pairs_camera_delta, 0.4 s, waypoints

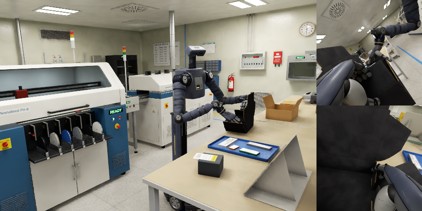R 614 151 1873, 39 82 42, 66 6 -75, 96, tips 15 -27 114, 23 119 117, 4 120 117, -12 113 118, -28 110 98. L 746 57 2042, -29 90 -32, 47 43 77, 55, tips 15 -11 125, 21 -81 126, 4 -82 125, -12 -83 122, -27 -84 109. Base. Camera 1428, -3 -98 -19

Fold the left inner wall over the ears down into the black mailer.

R: position x=+0 y=+1 z=+1 rotation rx=+0.0 ry=-0.2 rz=+0.1 thumb thumb_x=-1 thumb_y=+1 thumb_z=+0 index index_x=-1 index_y=-1 index_z=+0 middle middle_x=+1 middle_y=-1 middle_z=+1 ring ring_x=+0 ring_y=+1 ring_z=+0 little little_x=+0 little_y=+1 little_z=-1 | L: position x=-10 y=+30 z=-12 rotation rx=+5.1 ry=+0.2 rz=-3.5 grip=+1 thumb thumb_x=+0 thumb_y=+0 thumb_z=+0 index index_x=+1 index_y=-2 index_z=-1 middle middle_x=+0 middle_y=+1 middle_z=+0 little little_x=+0 little_y=+0 little_z=+0 | base forward=+0 left=+0 turn_left=+0.0
